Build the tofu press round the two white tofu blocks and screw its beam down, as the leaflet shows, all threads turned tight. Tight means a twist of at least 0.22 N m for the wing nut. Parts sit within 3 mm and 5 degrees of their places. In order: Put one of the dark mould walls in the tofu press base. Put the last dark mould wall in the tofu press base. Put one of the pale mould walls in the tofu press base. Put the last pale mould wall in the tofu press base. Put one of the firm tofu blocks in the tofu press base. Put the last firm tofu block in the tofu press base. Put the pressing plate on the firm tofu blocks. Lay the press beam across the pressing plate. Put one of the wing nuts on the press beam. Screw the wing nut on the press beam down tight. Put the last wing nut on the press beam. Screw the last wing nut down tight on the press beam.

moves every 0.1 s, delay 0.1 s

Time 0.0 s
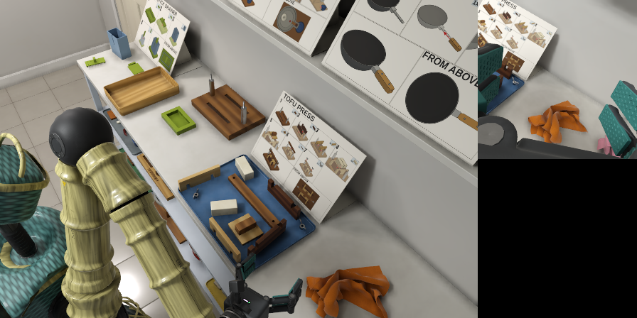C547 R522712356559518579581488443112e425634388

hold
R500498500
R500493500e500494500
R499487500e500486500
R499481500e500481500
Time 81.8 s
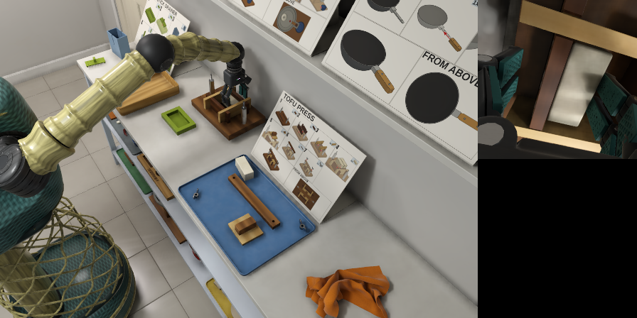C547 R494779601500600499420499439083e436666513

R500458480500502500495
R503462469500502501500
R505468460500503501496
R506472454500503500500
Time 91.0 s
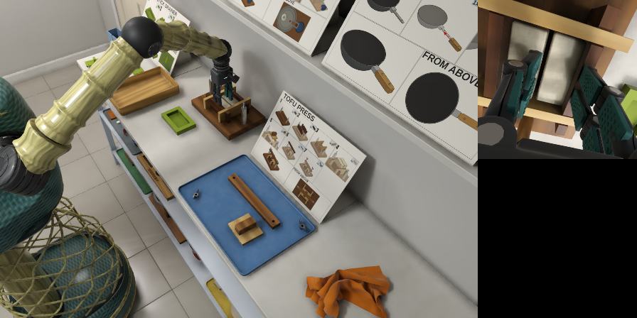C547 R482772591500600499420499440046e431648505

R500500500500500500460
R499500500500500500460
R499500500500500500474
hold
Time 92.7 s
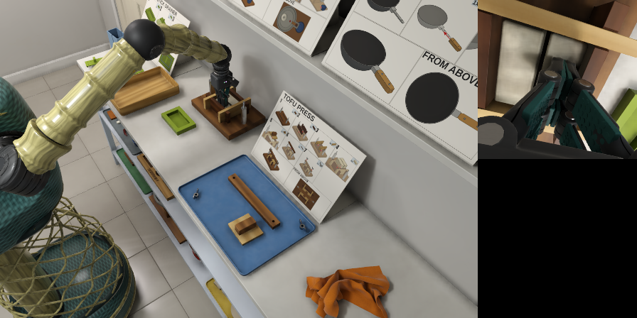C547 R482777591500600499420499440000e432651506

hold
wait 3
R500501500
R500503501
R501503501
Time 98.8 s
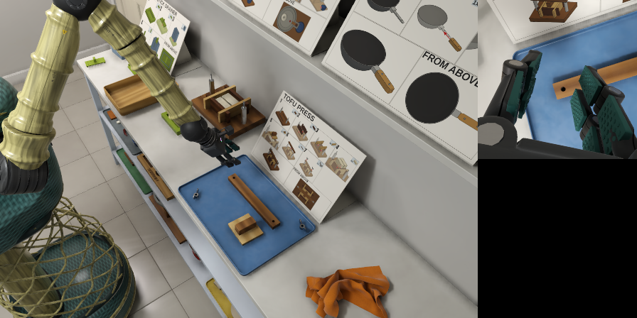C547 R493761491550582526509524403046e400611490

R506509450493489491500
R505511449494489492500
R506512448494489493500e533520495
R505513449495489494500
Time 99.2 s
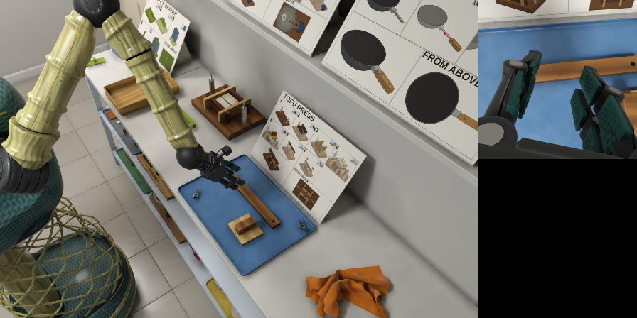C547 R495765469556578528529513405046e408621499

R505513450495489495500
R504514453495490495500
R504513457496491496500
R503512462497493497500e529514474
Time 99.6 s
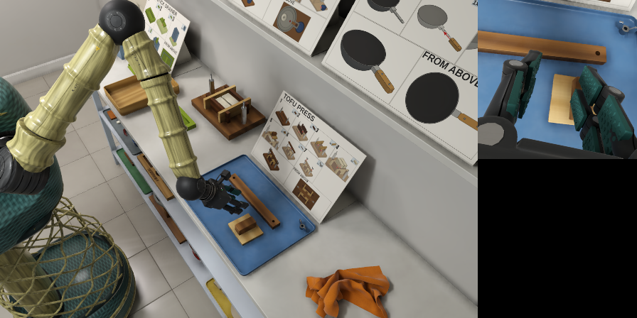C547 R498771447557576532545504411046e424629491

R503509470498494498500
R502505482499496499500
R501503490499498499500
R500501496
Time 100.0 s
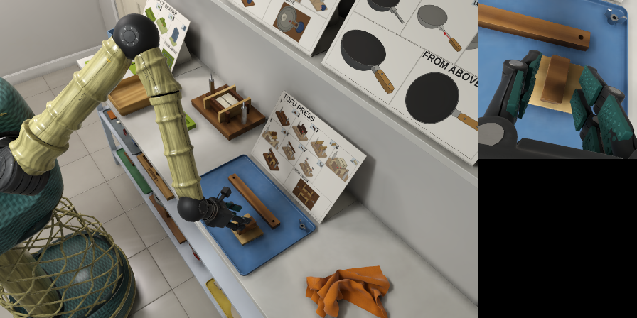C547 R499775436556575535552501415046e434634481

R500500498
hold
hold
R499500502
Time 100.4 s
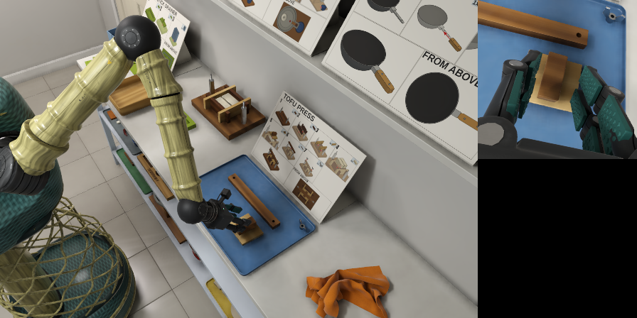C547 R499775435556575535552500415046e435635480

hold
R501501501
R505507504
R510514507
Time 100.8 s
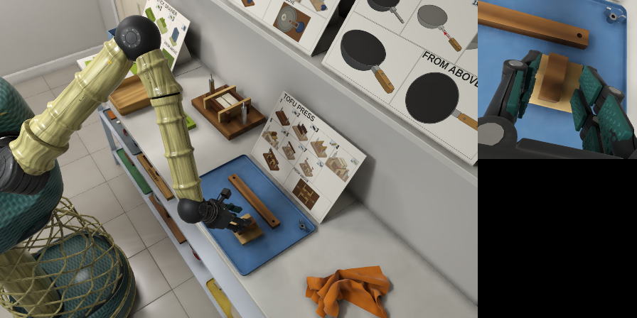C547 R499776436556575535552500415046e435635481

R512519508500500501500
R510521507
R506516505
R502510503
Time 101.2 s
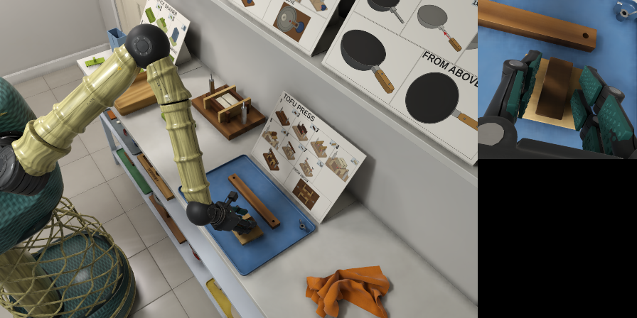C547 R504784439555576535553501415046e440642482

R500505502
hold
R500499500
R500499500500500500460
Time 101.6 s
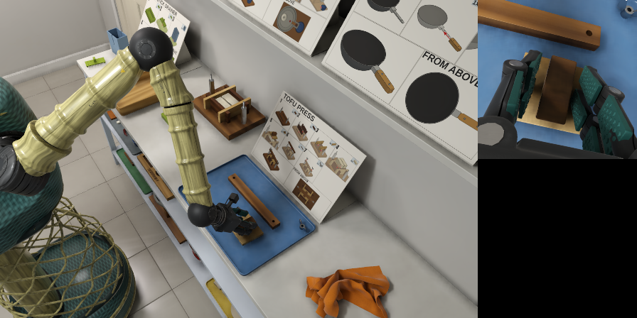C547 R504786439555576535552501415046e442644483

R500499500500500500460
R500500500500500500460
R499500500500500500470
Re500498497
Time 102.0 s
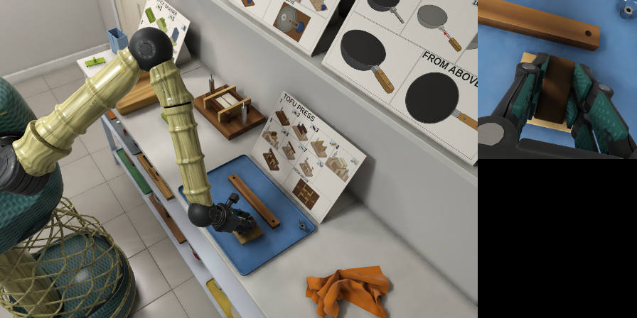C547 R505786439555576535552501415030e442644483

hold
hold
Re500495492
Re500487477
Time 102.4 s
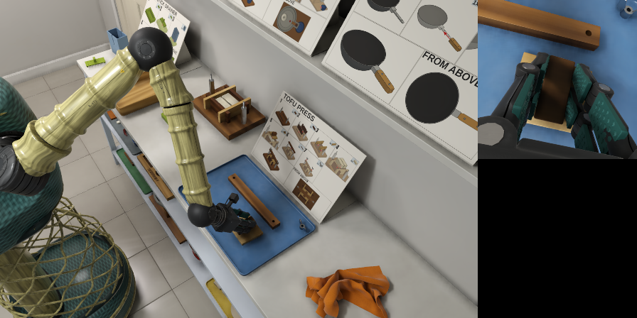C547 R504786439555576535552501415029e442644482

Re499482467
Re499481463
R500499500e499482461
Re498484460
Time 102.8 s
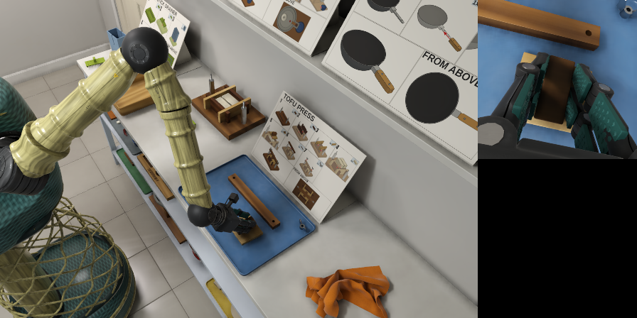C547 R504786439555576534552500415029e441637469

Re497486460
Re497488460
R500499499e497490460
R500493500e494489475
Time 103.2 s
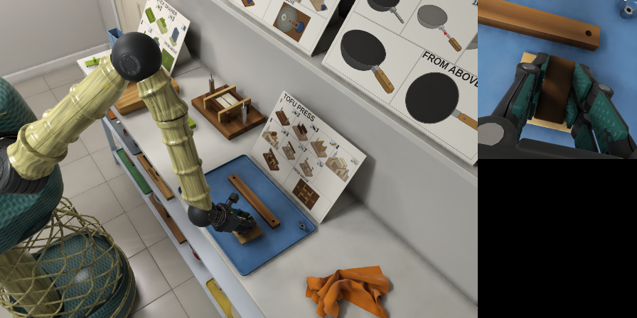C547 R504786439555576535553501415029e440631452

R500480503e486484496
R499469512500501499500e478477510
R496464525501504497500e472475521
R494465537502506496500e470477531
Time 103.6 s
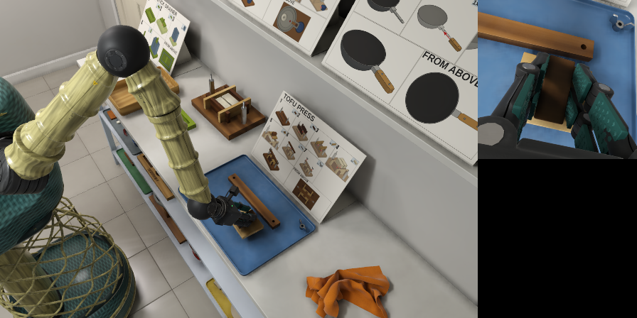C547 R505777442557575534551501414029e435624448

R494470544503506496500
R494475547504504497500
R494477549505502498500
R494478549506501499500e475486517
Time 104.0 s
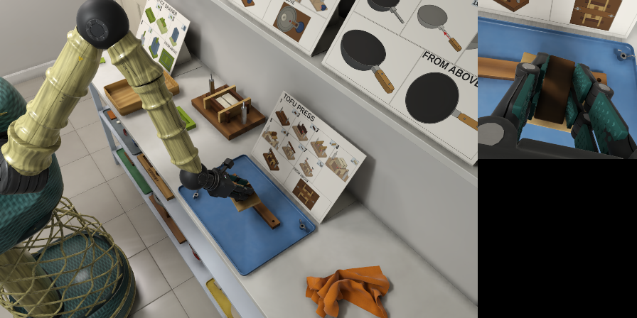C547 R502765462563570533545502411029e422615463

R493479550506499501500e477486505
R493479551507497502500e481485494
R493480550507495504500
R493481550507493505500
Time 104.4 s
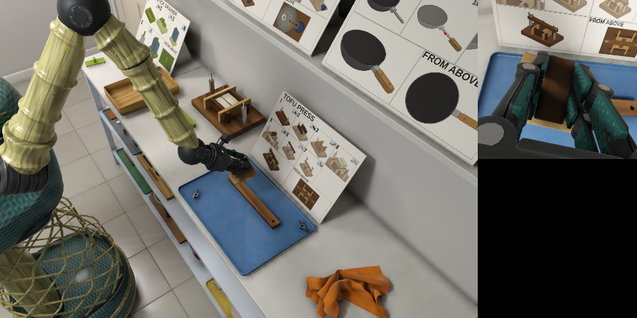C547 R499756484561568540546511412029e411609468

R493483550507492506500e500491461
R493484551506492508500e507495452
R493484551505491509500e513501447
R493486551503491509500e520508445
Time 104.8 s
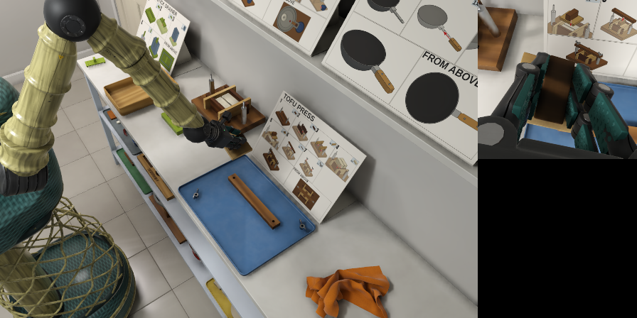C547 R496749506549570552553524419029e410605455

R493487552501493508500e528516443
R493488550499494507500e535524445
R493489550497495506500
R494490551495497505500
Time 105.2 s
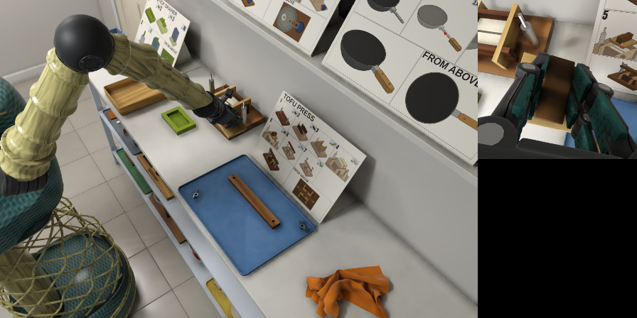C547 R493743529535575556558530424029e420610434

R494491552494499503500
R494493552493500501500
R491494554492500499500
R491495553493500496500
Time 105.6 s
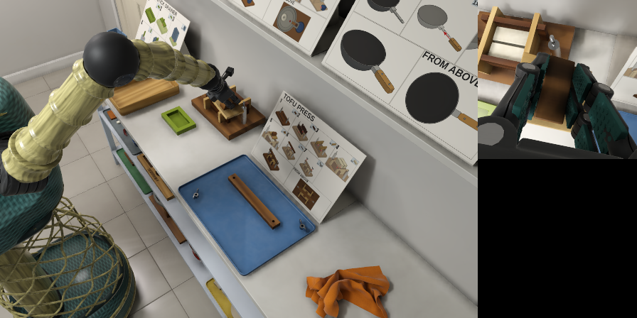C547 R491740552531582548558524422029e431620434

R493496552494501494500
R493498553495501492500
R492499554495500490500
R493503553496499489500e462498576
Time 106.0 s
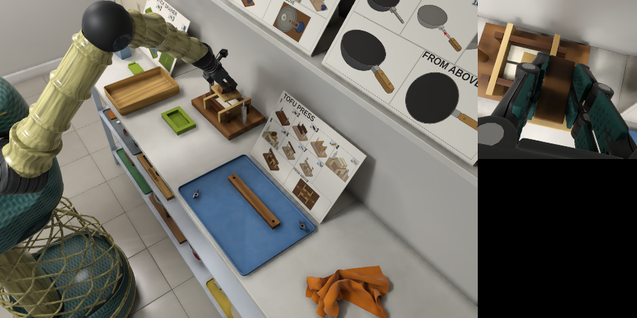C547 R488739575540583540559510420029e424617463

R494511548497499489500e469508567
R496522538499499490500e476514559
R499535522500500494500e483517550
R500539509e484517544
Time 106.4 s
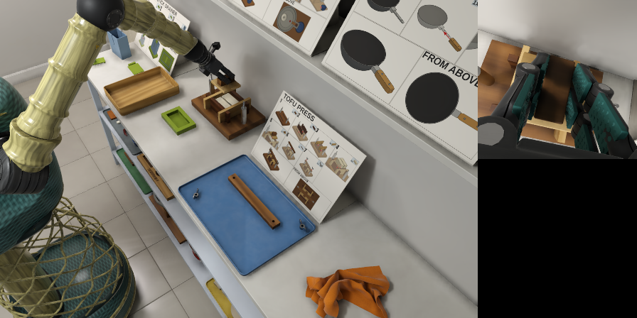C547 R486746594551578537560499420029e412620492

R501536501500500499500e485515537
R501527498e489512527
R501516498e494507515
R500508498e498504506
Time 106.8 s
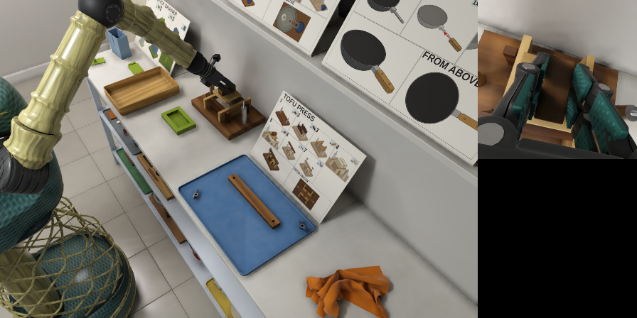C547 R486761595552577537560498420029e407627508

R500503499e500502502
R500501499
R500500499
hold
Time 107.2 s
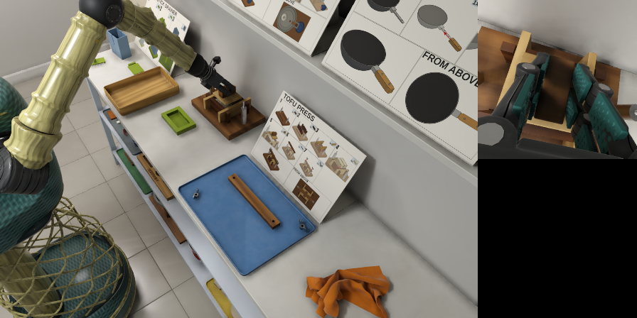C547 R486762595552577537560498420029e406628510

hold
hold
R499503500
R499506500
R500507500500499499500
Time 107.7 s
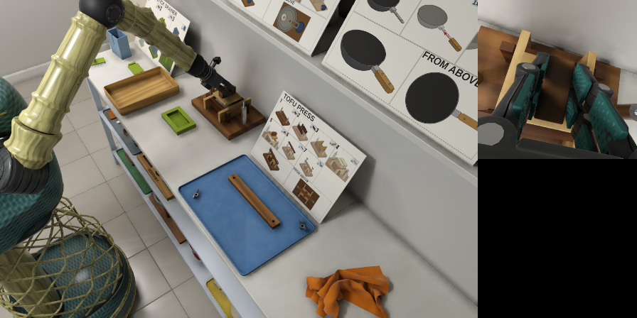C547 R486763595552577537560498420029e406628510

R500505500
R499503502
R499501504
R500502502501500500500
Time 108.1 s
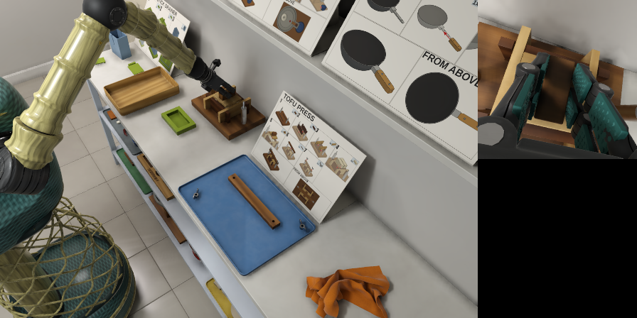C547 R486765595552577537561497421029e408630510

R500503499503500500500
R500503497503500500500
R500503498502500500500
hold
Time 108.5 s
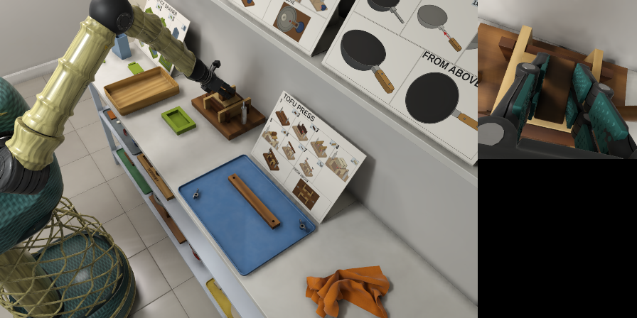C547 R486767595552576539561500420029e414631506

hold
R500499499
R501499498
hold
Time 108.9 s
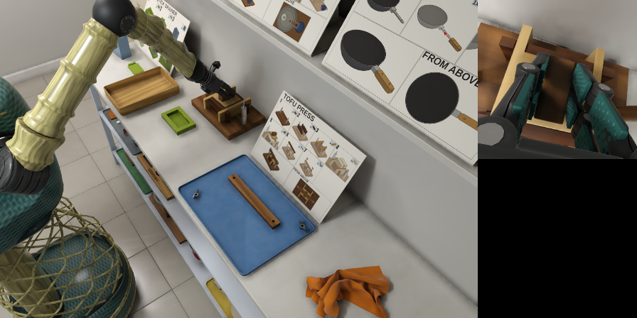C547 R486767595552576540561500420029e416632505

R500500500
R499503501
R499505500
R500504500
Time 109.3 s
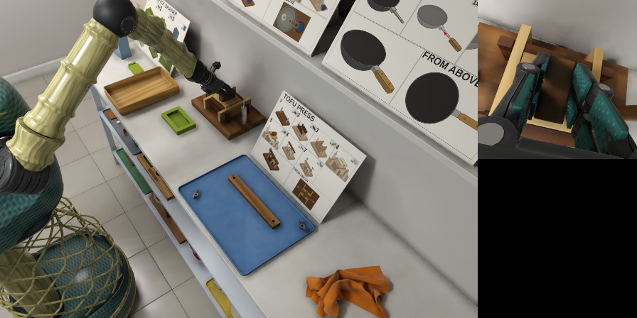C547 R486767595552576540561500420029e416632505

R500503500
R499501500
hold
hold
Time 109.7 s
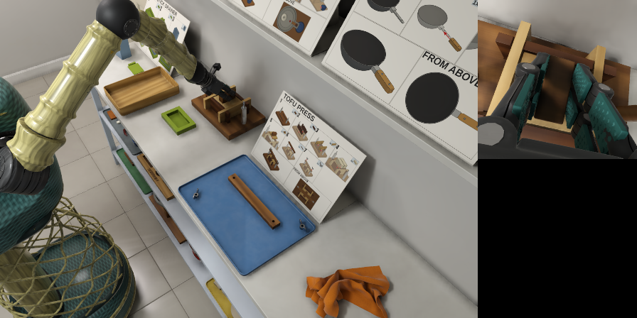C547 R486769595552575540561500420029e418633504

R499500500500500500512
hold
hold
hold
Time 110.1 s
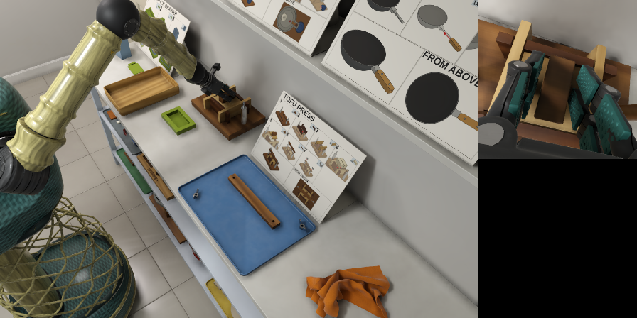C547 R486769595552575540561500420042e418633504

hold
hold
R499485500
R499471498501501499500
R500464488502505497500
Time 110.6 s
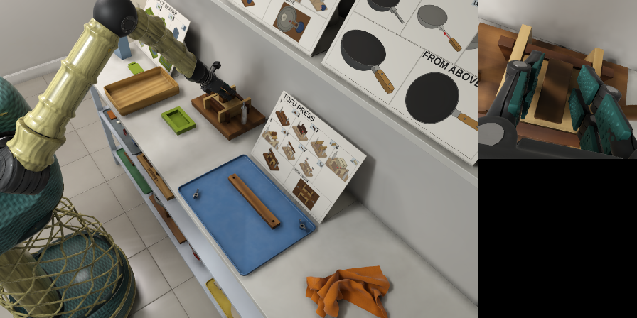C547 R486765595552575540561500420042e416631504

R503467477502510496503
R507480468503514495500
R508494462503516494503
R508501459503517494500
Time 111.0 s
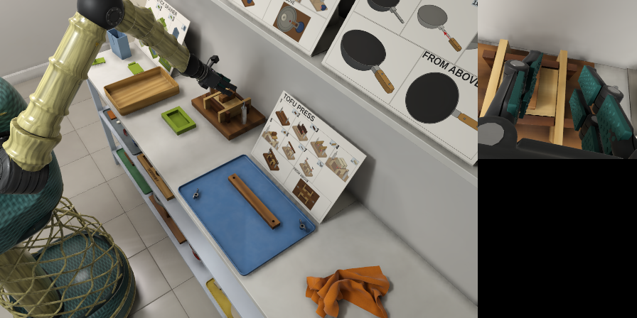C547 R488753584563570534547500412046e411622498

R508502458502518494500
R507502456501519495500
R507503454500520497503
R508505452500520498500e498498500
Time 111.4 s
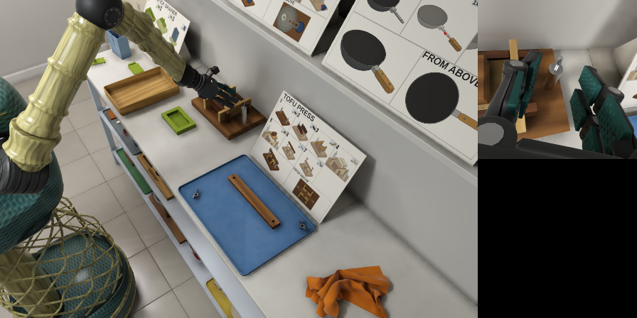C547 R491754565575564517522501402048e411620494

R509506451499520499500e502500498
R509507451499520500500
R508508452500520501500
R507509451501520501500e508503494
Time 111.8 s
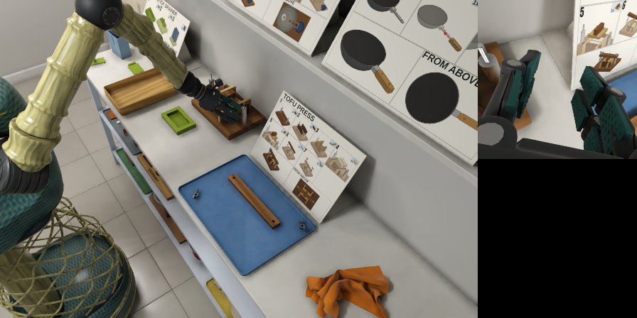C547 R495756544577563495493500400049e411619493

R508510450501520500503e511504493
R509511450500519500500e512506494
R508512451500519500500e513507495
R507513451500520499500e514509495
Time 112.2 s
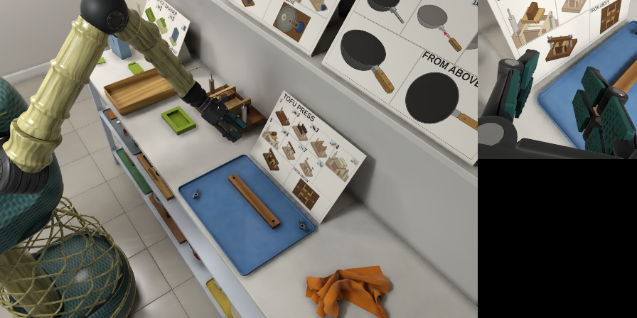C547 R498761522573564474465502406052e415621489

R507514451500520499500e516510495
R508515451500520500500e518511493
R508515452499519501500e519512492
R506516454499518501500e520514489
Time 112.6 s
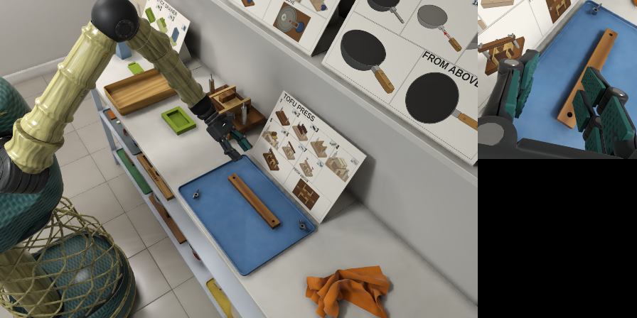C547 R502767501562563454439503421052e422624486

R506515458499517502500e520513488
R505513465499515502500e519512488
R505510473499512502500
R503506482499508501500
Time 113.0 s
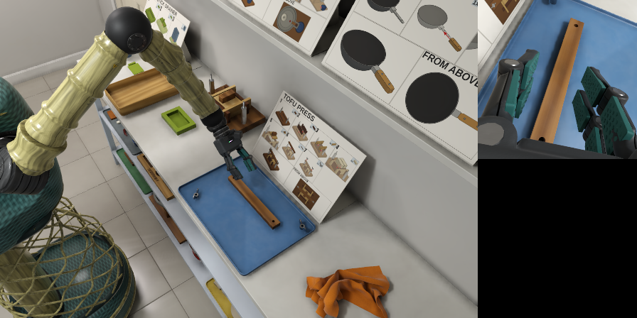C547 R504773484548564440422500437052e430630481

R501503490500504500500
R500501495500502500500
hold
R500500499
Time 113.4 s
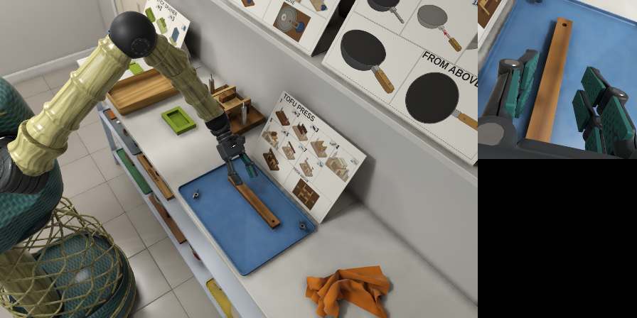C547 R505774480544564437419499442052e433632479

hold
R499499501
hold
hold
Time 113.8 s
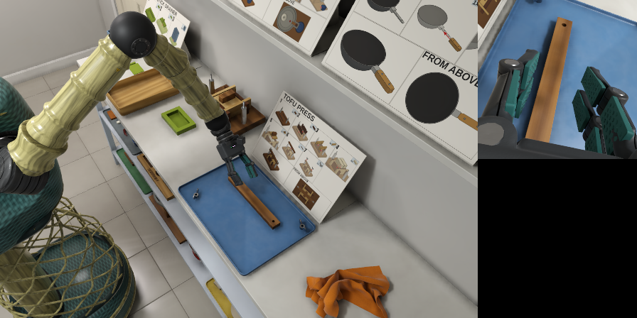C547 R505774480544564437419499442052e433632479

R500500500
R503503497
R507510491
R511516486
R513519484500500501500e514514494
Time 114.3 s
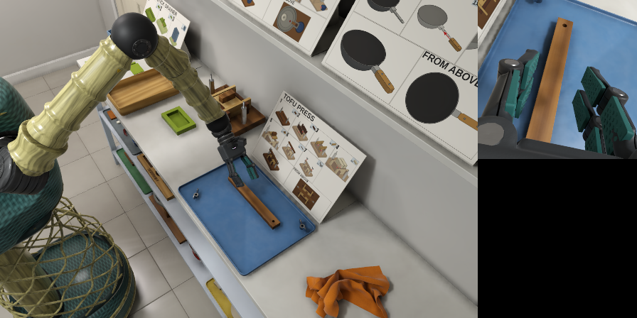C547 R506776478544564437419499442052e435633479

R511520485e515515495
R509520488e513516499
R506518492e510514502
R503513495e506510502
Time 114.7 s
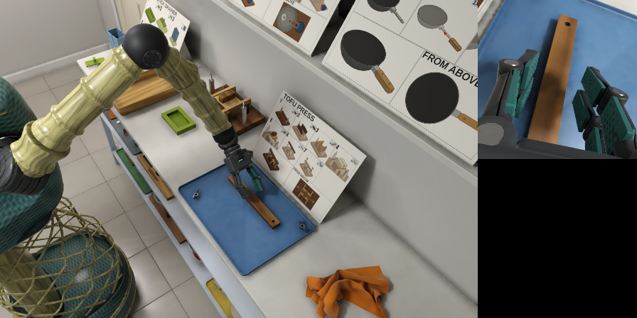C547 R511785472543565437418498442052e441640478

R501507497e504505501
hold
R500500500
hold
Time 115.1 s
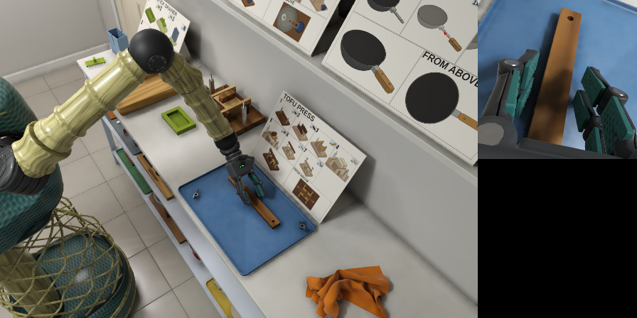C547 R512789470543565437418498442052e443643478

R500499501500500500460
R500499501500500500460
R499499501500500500460
R499500500500500500462
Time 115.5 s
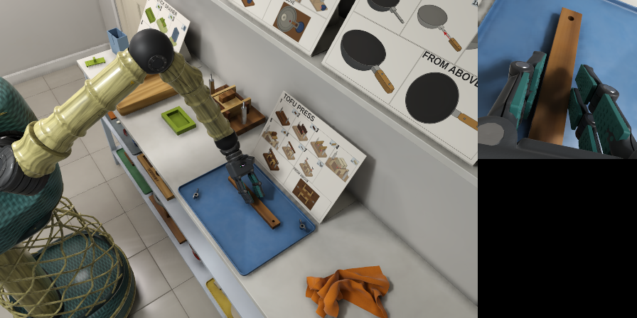C547 R513789470543565437419498442033e443643478

R500500500
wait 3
R497487503500503500500
R493474507500506500500
R487469514500511500500e490485496
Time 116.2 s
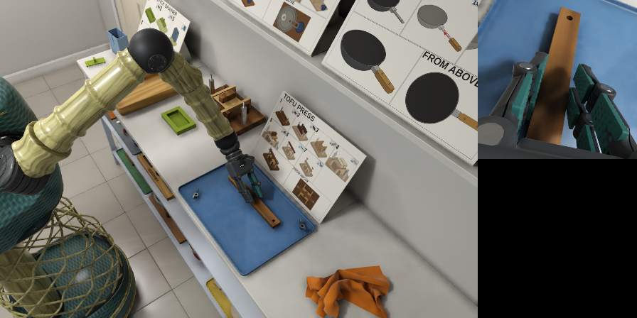C547 R512787471542565436418498443033e442642478

R481473520500516500500e492491500
R480476522499519500500e494495504
R480476522499520500500e495497506
R480476522500520500500e495497506
